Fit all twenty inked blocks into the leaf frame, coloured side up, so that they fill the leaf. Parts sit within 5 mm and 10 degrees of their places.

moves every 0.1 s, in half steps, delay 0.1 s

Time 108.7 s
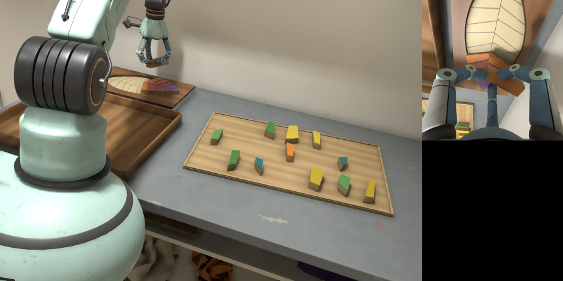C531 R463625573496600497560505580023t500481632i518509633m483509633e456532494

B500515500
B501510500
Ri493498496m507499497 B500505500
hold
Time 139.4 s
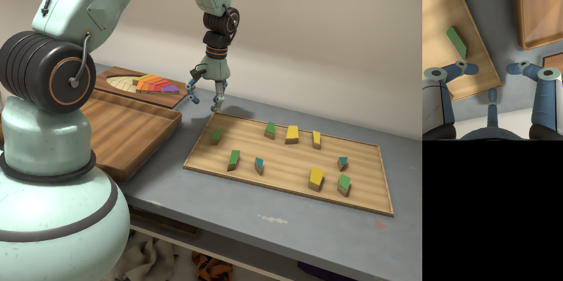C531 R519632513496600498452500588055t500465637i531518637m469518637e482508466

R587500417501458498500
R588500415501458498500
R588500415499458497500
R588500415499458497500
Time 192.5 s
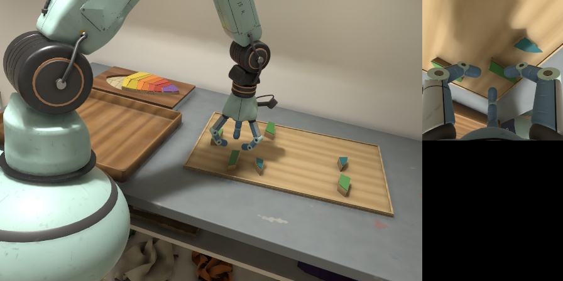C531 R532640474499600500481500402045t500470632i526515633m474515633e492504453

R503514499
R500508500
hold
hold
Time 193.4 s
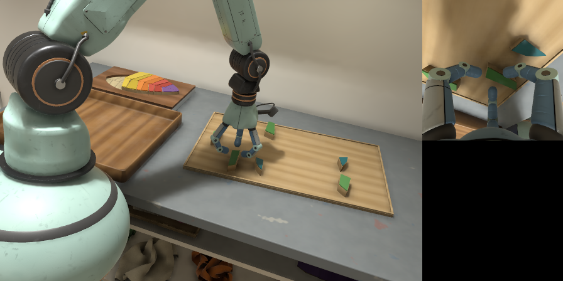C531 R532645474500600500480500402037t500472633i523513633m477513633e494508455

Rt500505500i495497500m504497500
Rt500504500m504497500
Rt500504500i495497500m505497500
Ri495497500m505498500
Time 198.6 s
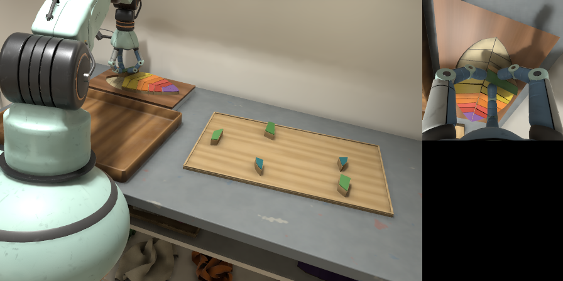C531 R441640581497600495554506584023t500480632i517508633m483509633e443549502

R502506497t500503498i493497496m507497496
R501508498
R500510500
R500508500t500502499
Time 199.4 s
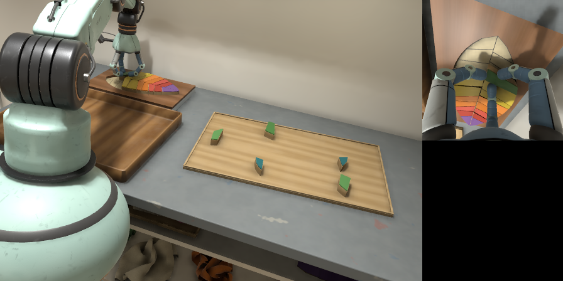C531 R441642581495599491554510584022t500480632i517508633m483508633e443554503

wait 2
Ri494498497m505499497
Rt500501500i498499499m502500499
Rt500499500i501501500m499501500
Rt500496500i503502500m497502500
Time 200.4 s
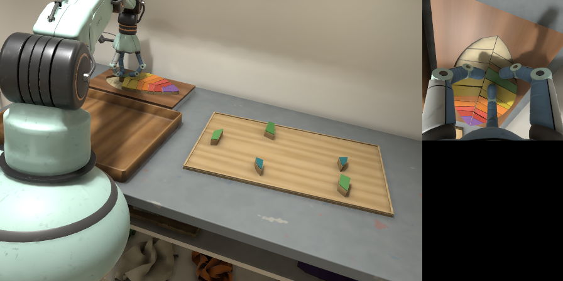C531 R441642581495599491554510584030t500477632i521511633m480510633e443554503

Rm500501500
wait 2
R500486500t500491501i508505501m492505501
R503472499t500490501
R517464490500498500500t500492501m493504501
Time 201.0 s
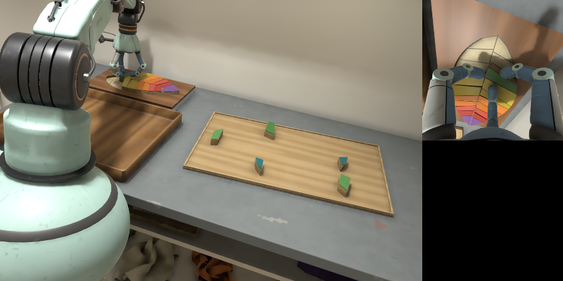C531 R441640581495599491554510584040t500472633i524513634m476514633e444552503

R538464477500496500500
R564468464502496501500i501501500
R585480452502494501500
R598490443501494498500
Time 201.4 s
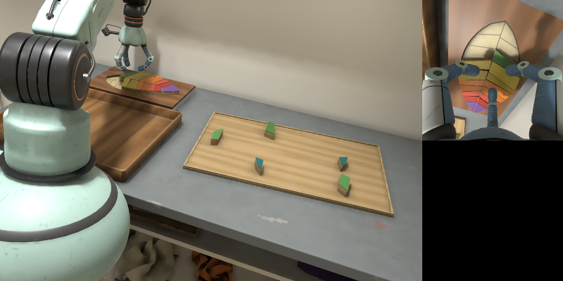C531 R451633575495600492551509585050t500467634i529516634m471516634e450538498

R603496440501492498500
R607500438501492498500
R607500438501492498500
R607500438501494498500
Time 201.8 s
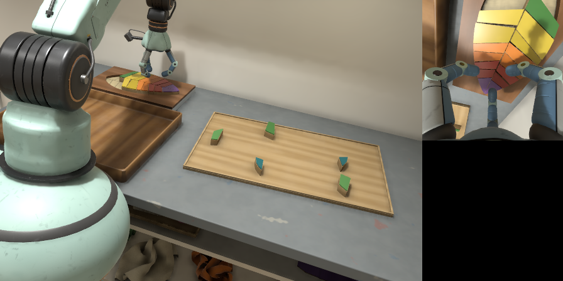C531 R474633561496600494546508588050t500467634i529517634m471516634e461527491

R605500439501494498500
R605500439501492498500
R607500438502492497500
R605500439502492497500
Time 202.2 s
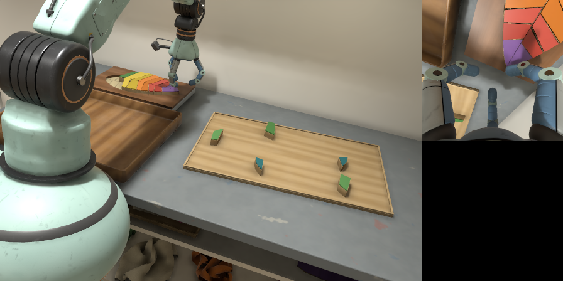C531 R497633548496600495541506591050t500467634i529517634m471516634e472521484

R605498439501492498500
R607500438501494498500
R607500438501494498500
R608500436501492498500
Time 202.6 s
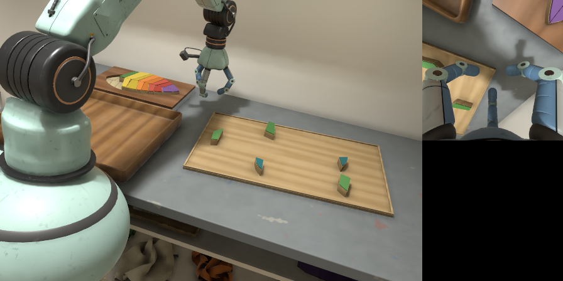C531 R520632535497600497537504593050t500467634i529517634m471516634e483520477

R608500436502492497500
R607500438502492497500
R605504439502492497500
R595520444501494498500
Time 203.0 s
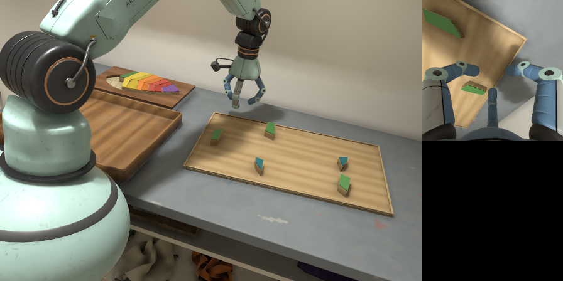C531 R543632521498600498531502595050t500467634i529517634m471516634e494522470

R582534452499494497500
R561534464499496497500
R543528474501498498500
R523522484
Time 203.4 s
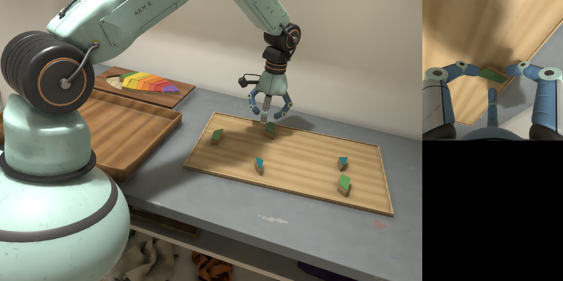C531 R559639512499600499527501596050t500467634i529517634m471516634e503529467

R511518495
R503514499
R500508500
R500504500
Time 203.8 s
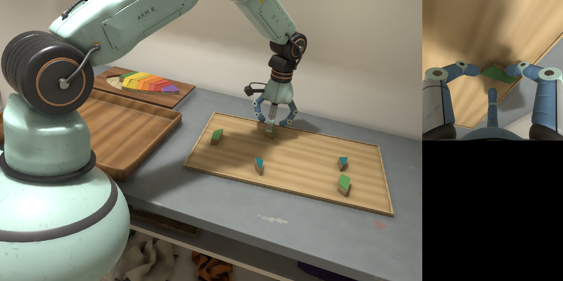C531 R561642510499600499527501596050t500467634i529517634m471516634e504531467

hold
hold
hold
R500510500500498500500t500505499i496498499m504498499
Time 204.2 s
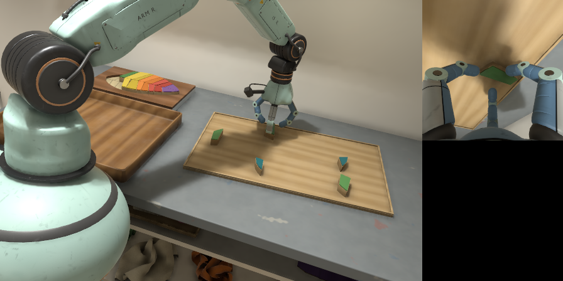C531 R561643510499600499527501596050t500467634i529517634m471516634e504531467

R500520500
R500522500m504498499
R500516500i496498499m505497499
Ri495497499m505497499
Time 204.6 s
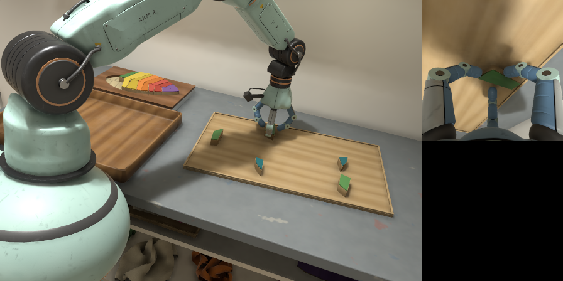C531 R561647510499600499526501596041t500472633i525514633m476514633e505534468

Rt500503500m505497500
Rt500506500i495497500m504498500
Ri496497500m504498500
Rt500504500i496497500m504497500
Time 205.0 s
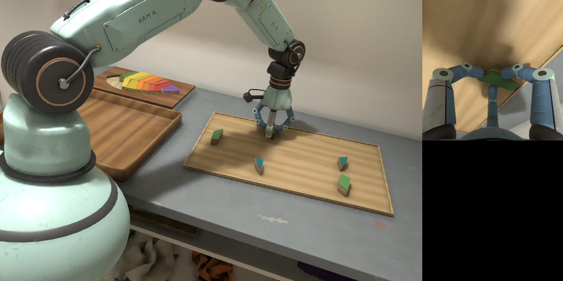C531 R561647510499600499526501596030t500476633i520511633m481511633e505534468

Rt500499499i499500499m501500499
Rt500501498i496498497m504498497
Rt500502497i494498496m505498496
Rt500502499i495498498m504498498
hold
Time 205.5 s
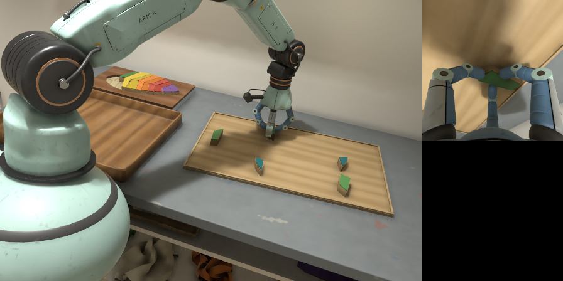C531 R561647510499600499526501596029t500476632i520510632m481511632e505534468

R500498500
R500492500
R500482500
R500470500m505498497
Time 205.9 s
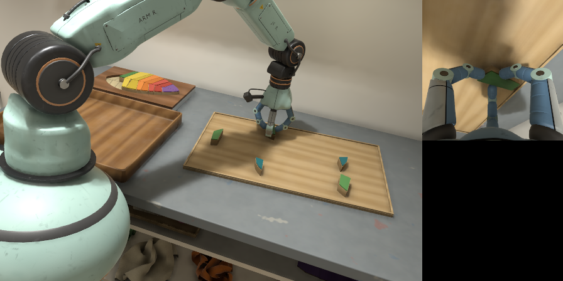C531 R561646510499600499526501596029t500477632i519510633m480511633e505533468

R497460501
R481454506
R461450517500498500500
R436450529i495500497
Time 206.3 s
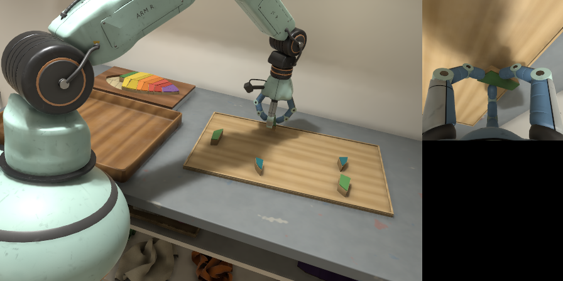C531 R558637511500600499526501597029t500477632i520510633m480511633e500525467

R415454538500498500500
R402460544
R395468546499496502500
R391482549i495499498m506497497
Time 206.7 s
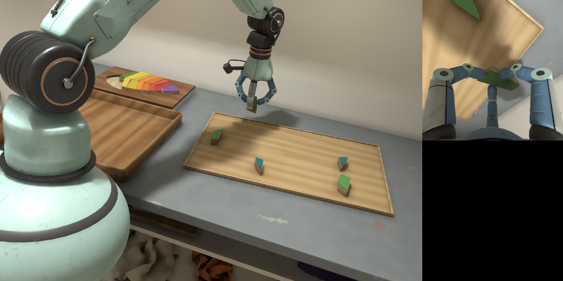C531 R540627520500600500525500597029t500477632i519510632m480511633e488515469

R388494549499498502500m506498497
R388498549500496500500
R391500549i495500498m505498497
R392500547
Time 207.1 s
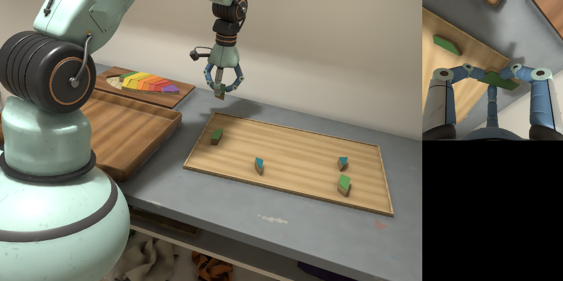C531 R516626530501600499522501598029t500477632i519510632m480511633e476511473

R390500546501498503500
R389500547501496503500
R391500549499496502500m506498497
R391500549500496500500
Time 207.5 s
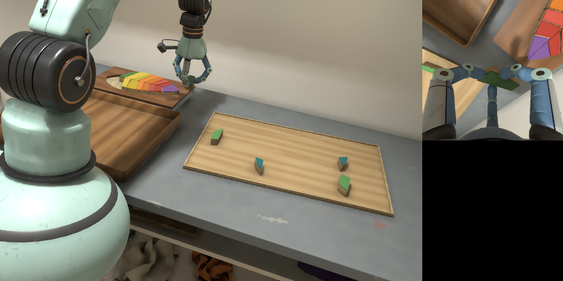C531 R492626540500600499520501598029t500477632i519510632m480511633e465510478

R392500547
R390500546502498501500
R389500547501496503500
R391500549
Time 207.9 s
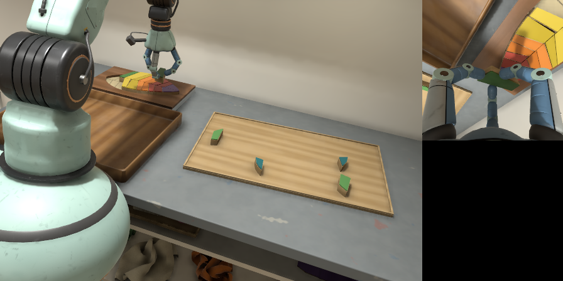C531 R468626551501600499518501598029t500477632i519510632m480511633e454513483

R392504547500496500500
R403522542
R416538537502498501500
R435538528
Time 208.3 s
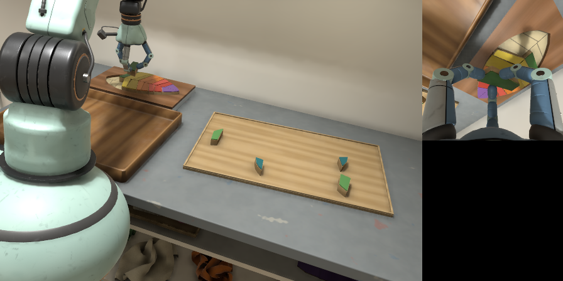C531 R446629560501600499516501599029t500477632i519510632m480511633e444520489

R456528518m506497496
R476520510m506497497
R489518505t500501500
R498512503502498501500
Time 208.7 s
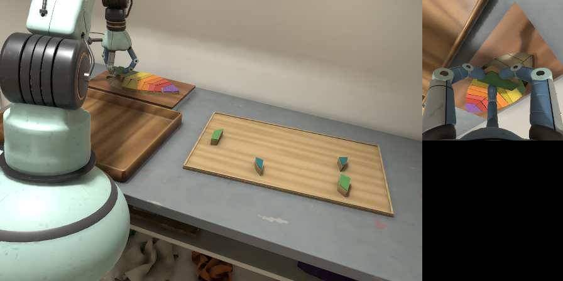C531 R438635564501600499515501599029t500477632i519510632m480511633e441525492

R500510500
Rm506498497
hold
hold
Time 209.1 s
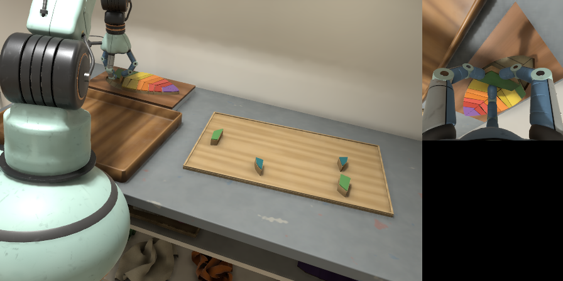C531 R438637564500600500514500599029t500477632i519510632m480511633e441525493

R500512500498502499500
R499524502497502498500
R504522505
R508512506503500499500
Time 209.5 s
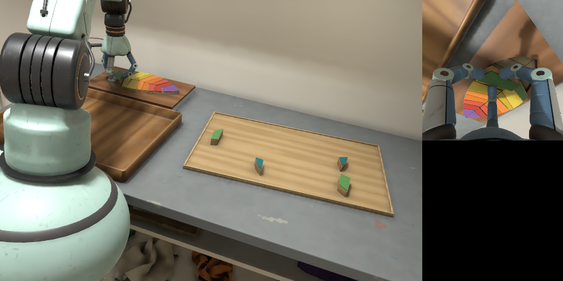C531 R437640564501600498515502599029t500477632i519510632m480511633e441528494

R508508503507500500500i495500498
R504508498508500498500
R501506498508500498500
R498504499
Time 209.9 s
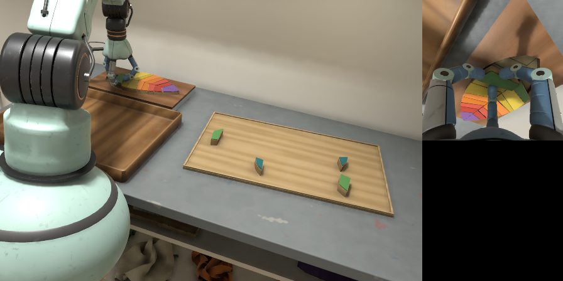C531 R439642565502600503515497599029t500477632i519510633m480511633e441527493

R499504497506500499500
R499504497506500499500
hold
hold
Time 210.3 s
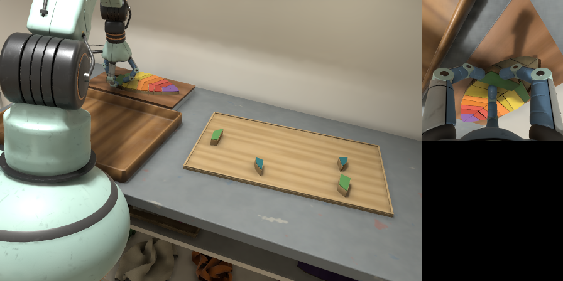C531 R439642564502600506515493599029t500477632i519510633m480511633e441526493

hold
Rt500500499i498500499m503499498
Rt500499500i499500500m501500500
Rt500498500i502501500m498501500
Rt500496500i503502500m496502500
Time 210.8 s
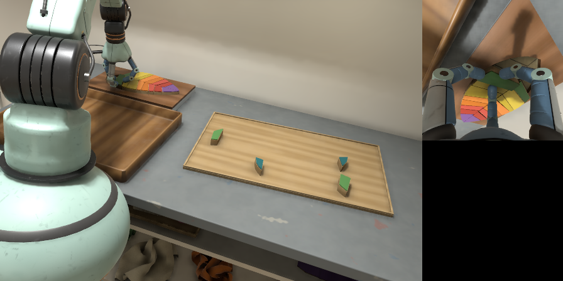C531 R439642564502600506515493599030t500476632i520510633m480511633e441526493

Rt500497500i504502500
Ri503502500
Rm499501500
hold
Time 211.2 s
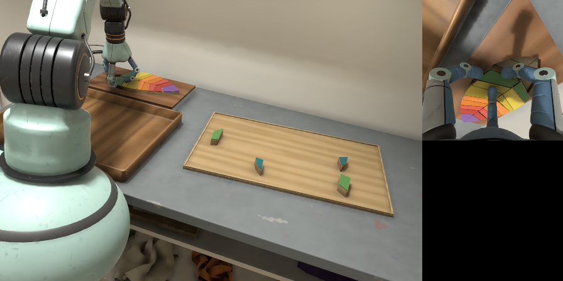C531 R439642564502600506515493599038t500473632i524513633m477513633e441526493

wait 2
R500488500t500497500i503502500m497502500
R502474497
R515464486
R533462474i501501500
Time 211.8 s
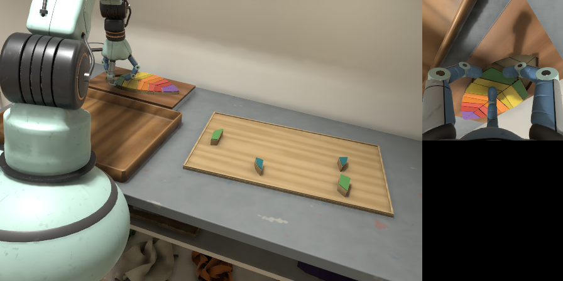C531 R439639564502600506515493599043t500470632i526514633m474514633e442522490

R552470456
R568480440497502501500
R581490429
R588498425497500501500
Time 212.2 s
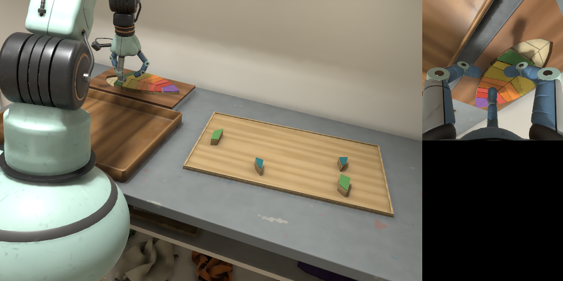C531 R451633553502600506516494599044t500470632i526515633m474515633e449512483

R590500423497500501500
R591500422496500502500
R590500423
R591500422496502499500
